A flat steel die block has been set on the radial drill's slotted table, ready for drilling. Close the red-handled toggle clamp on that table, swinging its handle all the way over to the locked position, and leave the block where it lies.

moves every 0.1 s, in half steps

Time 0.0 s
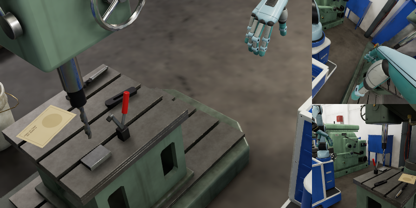C540 R569718570500600500431500428115t518487647i525624648m505625649r485625645l467623622e609618498

hold
R485508504497500501500
R461518509495500506500
R431532517490500508500
R407542521487500514500
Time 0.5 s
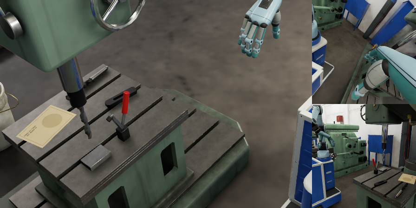C540 R561721572497600496431495428115t518487647i525624648m505625649r485625645l467623622e608619502

R392550530484500515500
R385552531484500517500
R380552536484500517500
R380552536483500519500
R380552536485500519500
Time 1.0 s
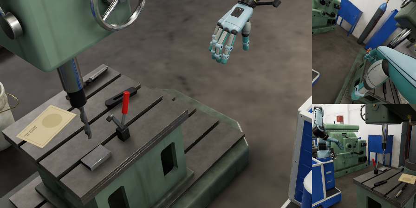C540 R536732578486598484433479429115t518487647i525624648m505625649r485625645l467623622e597628522

R380552536485500519500
R380552536485500518500
R380552536484500517500
R380554536483500519500
R381554534483500519500
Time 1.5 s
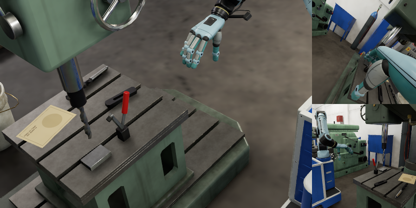C540 R509743585475593471437462432115t518487647i525624648m505625649r485625645l467623622e582643540

R381556534485502519500
R380556531485502519500
R380560527483502519500
R380562522483500519500
R383564515484502517500
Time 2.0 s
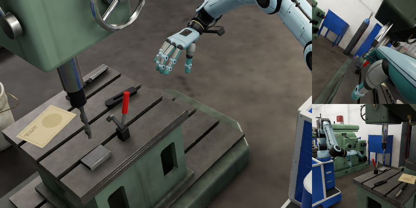C540 R483755591464584460442446438115t518487647i525624648m505625649r485625645l467623622e567664555

R387566506485502518500
R402564497486502516500
R421558490489502515500
R450540490492502512500
R473520492
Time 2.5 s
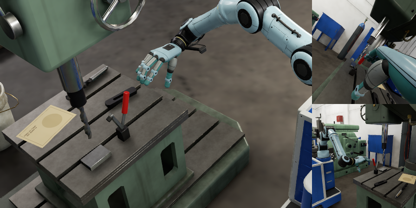C540 R465767589457577453448436444115t518487647i525624648m505625649r485625645l467623622e555683561

R493506497
hold
R502500501500500500500
hold
R500500500
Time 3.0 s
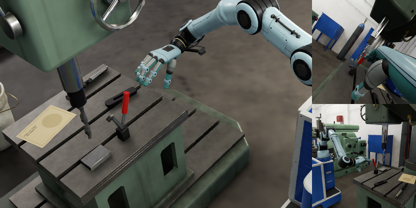C540 R465767589456576453448436444115t518487647i525624648m505625649r485625645l467623622e554684561

R489504491
R474514475
R459526459
R450534451
R449530453
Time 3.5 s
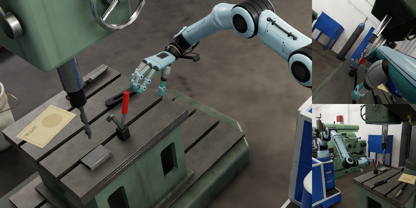C540 R458772583456577453448436444115t518487647i525624648m505625649r485625645l467623622e551686559

R456520458
R462506463
R470494469503500499500
R472480470504500495500
R470472469508502493500
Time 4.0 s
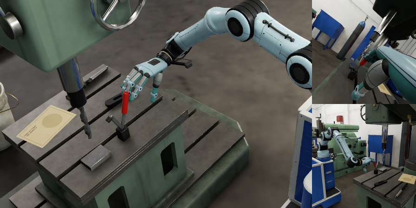C540 R450772576457578454447437443115t518487647i525623649m504621650r485625645l467623622e546685555

R462468458511500490500m501504499
R453466448515500487500m501505499
R447470443517500486500i499504499m501506499
R445476438518500484500m501506499
R443486437518500484500i499505498m501507499
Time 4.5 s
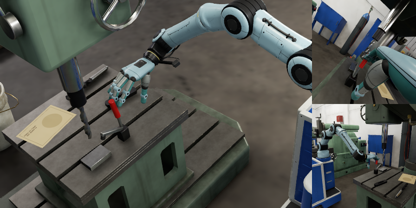C540 R441766565465586463441449438115t518487647i525622649m504621649r485625645l467623622e542676546

R443496437518500484500
R448504441517498486500m502508499
R452510447517498488500i500502499
R461514456514498489500m502508499
R470516464511500490500i501502499
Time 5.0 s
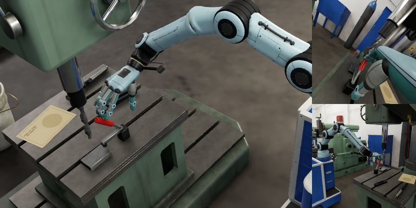C540 R431768555474593473437462433115t518487647i524620649m505626649r485625645l467623622e536673536

R479518475
R483518479
R489516486503498499500m502504500
Rm502504500
hold
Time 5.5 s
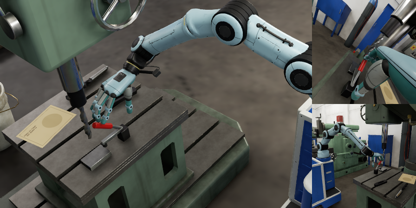C540 R428769553474593474436464432115t518487647i525619650m505625648r485625645l467623622e534673534

Rm502505501
hold
hold
R507502499
R517486510
R532464526
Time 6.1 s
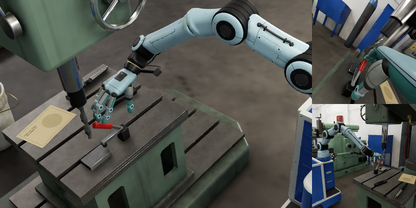C540 R429768553475593474436464432115t518487647i525619650m506629649r485625645l467623622e535673534

R544442544
R553428557m499497500
R556426561m498496500
R560432562m498496500
R557434563
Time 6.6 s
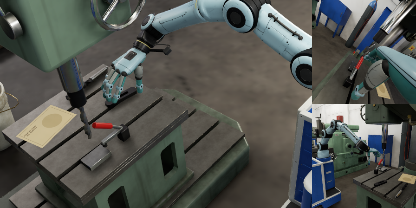C540 R441754565476594475436465431115t518487647i525619650m505626649r485625645l467623622e543665537

R552444559
R544454549
R532468532
hold
R506494505
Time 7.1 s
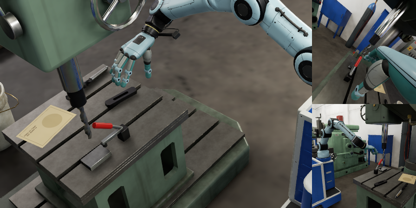C540 R448746574476594475436465431115t518487647i525619650m504625649r485625645l467623622e549662540

hold
hold
hold
hold
hold
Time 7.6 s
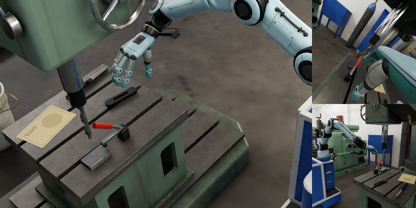C540 R448746574476594475436466431115t518487647i525619650m504625649r485625645l467623622e549662540

hold
hold
hold
hold
hold
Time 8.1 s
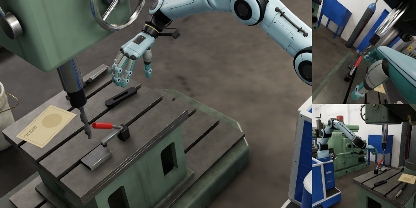C540 R448746574476594475436466431115t518487647i525619650m504625649r485625645l467623622e549662540

done
